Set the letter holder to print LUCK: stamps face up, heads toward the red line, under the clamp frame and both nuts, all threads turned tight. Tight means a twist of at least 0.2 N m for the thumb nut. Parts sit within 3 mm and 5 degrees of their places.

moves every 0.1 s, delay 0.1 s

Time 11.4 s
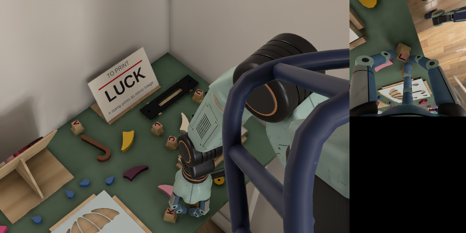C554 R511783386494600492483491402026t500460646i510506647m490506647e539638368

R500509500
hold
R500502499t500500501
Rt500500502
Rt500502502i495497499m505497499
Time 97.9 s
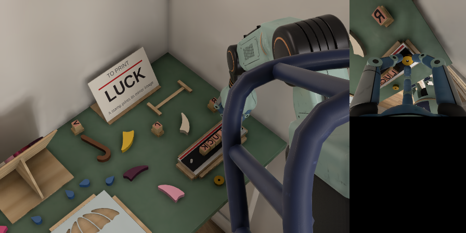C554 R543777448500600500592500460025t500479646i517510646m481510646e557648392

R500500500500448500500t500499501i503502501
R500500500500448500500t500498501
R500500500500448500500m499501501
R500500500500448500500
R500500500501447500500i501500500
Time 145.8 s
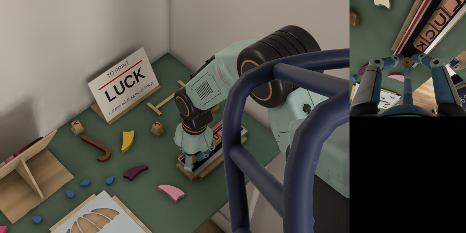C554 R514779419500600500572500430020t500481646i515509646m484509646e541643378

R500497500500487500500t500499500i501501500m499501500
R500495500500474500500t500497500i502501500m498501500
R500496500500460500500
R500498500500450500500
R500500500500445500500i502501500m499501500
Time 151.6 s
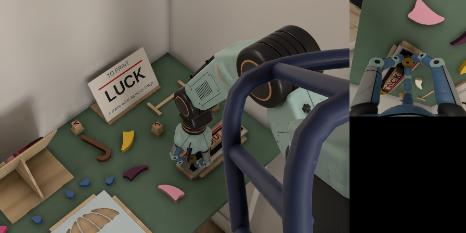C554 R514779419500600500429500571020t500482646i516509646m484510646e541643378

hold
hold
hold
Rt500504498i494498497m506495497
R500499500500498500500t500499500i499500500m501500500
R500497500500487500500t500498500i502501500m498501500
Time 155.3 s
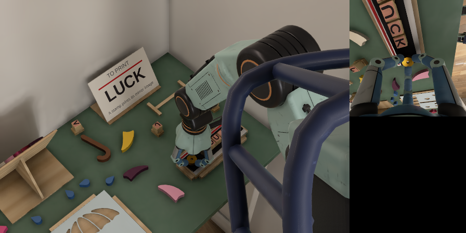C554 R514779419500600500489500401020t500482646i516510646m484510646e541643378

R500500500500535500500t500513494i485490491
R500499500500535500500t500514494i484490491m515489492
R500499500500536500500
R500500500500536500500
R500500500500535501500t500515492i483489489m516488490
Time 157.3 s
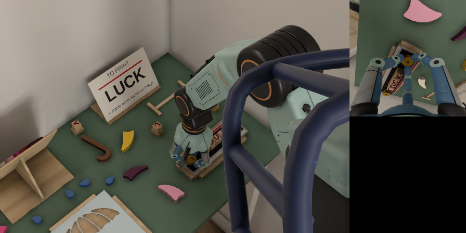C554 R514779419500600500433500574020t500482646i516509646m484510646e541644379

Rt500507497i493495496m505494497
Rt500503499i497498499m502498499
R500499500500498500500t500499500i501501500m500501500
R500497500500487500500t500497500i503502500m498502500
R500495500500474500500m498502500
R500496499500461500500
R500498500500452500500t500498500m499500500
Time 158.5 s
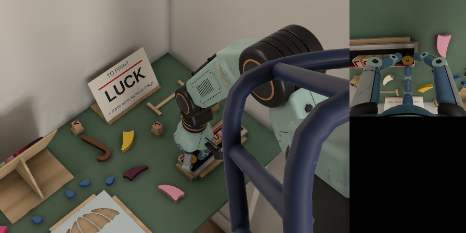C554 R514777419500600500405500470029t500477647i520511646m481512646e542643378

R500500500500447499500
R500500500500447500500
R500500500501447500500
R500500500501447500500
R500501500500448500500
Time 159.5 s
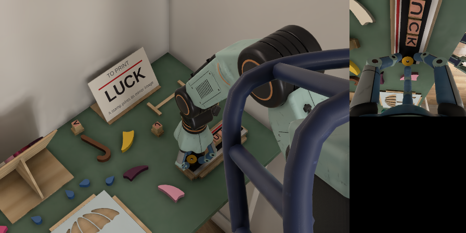C554 R514778419500600500538500408031t500477647i520512646m480511646e542643378

hold
Rt500505500i496498500m504498500
R500501500
R500502500t500505500
Rt500501500m501499500
Rt500506497i494496497m507496497
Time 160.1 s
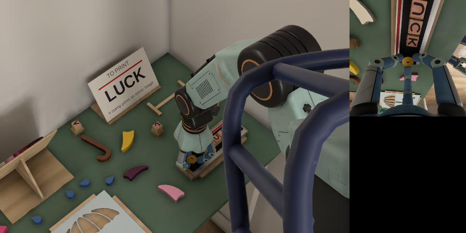C554 R514778419500600500538500408024t500480647i517510646m483510647e542643378

R500501499500502500500t500512494i486492492m514492492
R500501499500513500500t500516492i482489489m519489489
R501500499500525500500
R500500500500531500500i482491490
R500500500500534500500t500510496i487496495m511492494
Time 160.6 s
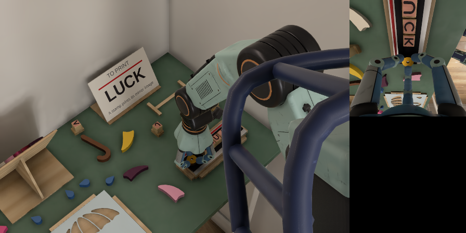C554 R514779419500600500521500402020t500482646i516508645m485510645e542643378

R500500500500535500500
R500500500500536500500t500510495i486496494m511490493
R500500500500536500500t500510496i486497494m510489494
R500500500500534500500t500511495i483499493m511486493
R500500500499526500500t500512494i479500491m511483491
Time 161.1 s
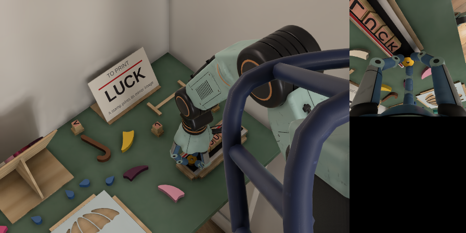C554 R514779419500600500457500410020t500483646i518505645m487513645e542643378

R500500500500489500500t500513493i478501490m510480490
Rt500514493i478501490
Ri479498490m509479490
Ri483495492m511481490
hold
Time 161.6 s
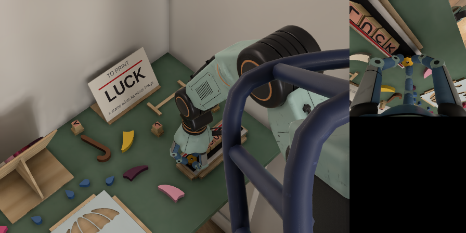C554 R514779419500600500455500411019t500482646i513510645m486512645e541643378

R500500500500503500500t500517492i483493491m514479488
R500500500500508500500i482492490
R500500500500511500500m513478488
R500500500500512500500t500516492i482494491m512478488
R501500500500511500500
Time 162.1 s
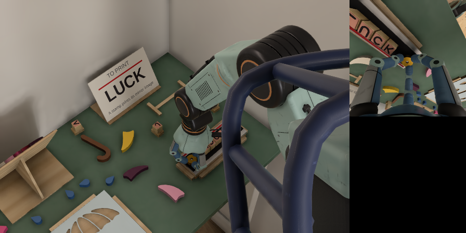C554 R514779419500600501445501416019t500481646i514508645m487512645e541643378

Ri482495491m510478489
hold
Ri483496492m509477489
hold
Rt500509496i491498496m506487495
Rt500501500i499500500m501499500
R501499501t500498500i502501500m498501500
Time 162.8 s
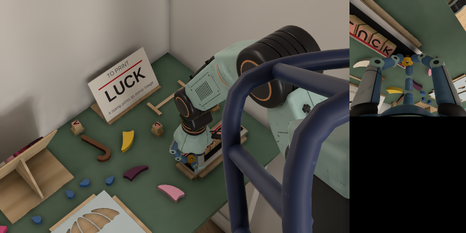C554 R514779419500600501440501420020t500481646i515508645m487512645e541643378

Rt500496500i503502500m496501500
R500496500t500491500i508505500m490502500
R500489500t500491500i509506501m488502500
R501478499i507504501m490502500
R502466497501500501500m495500501
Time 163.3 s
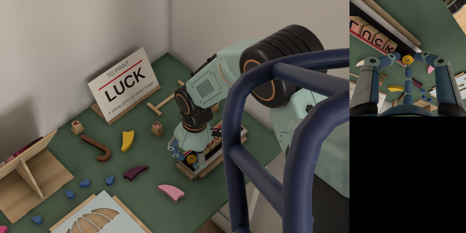C554 R514775419500600501439501420039t500471647i523513646m477515646e542642377

R504459494504500503500
R507460490508500506500
R510463486512500508500i501501500
R511466484513500508500
R511469484513500508500
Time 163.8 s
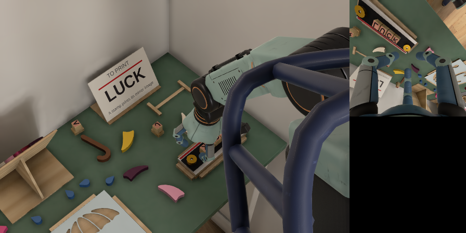C554 R517755415490598515439506421044t500470647i525515646m474515647e554628361

R510473486512500508500
R508479488510500507500
R505486492507500505500
R503492496
R501497499501500500500
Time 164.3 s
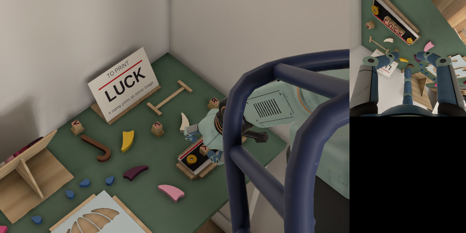C554 R521743409479592532438513423044t500470647i526515646m474515647e567619342

R500499500
R500500500500500500500
hold
hold
hold
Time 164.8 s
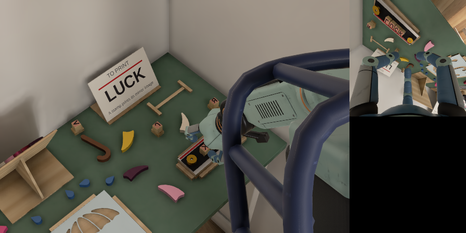C554 R521742409479592533438513423044t500470647i526515646m474515647e568619341

hold
hold
hold
hold
hold
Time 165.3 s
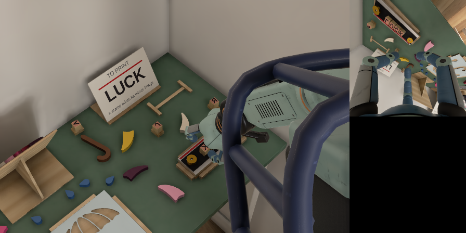C554 R521742409479592533438513423044t500470647i526515646m474515647e568619341

hold
hold
hold
hold
hold
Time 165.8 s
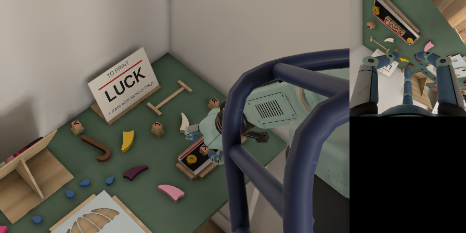C554 R521742409479592533438513423044t500470647i526515646m474515647e568619341

done
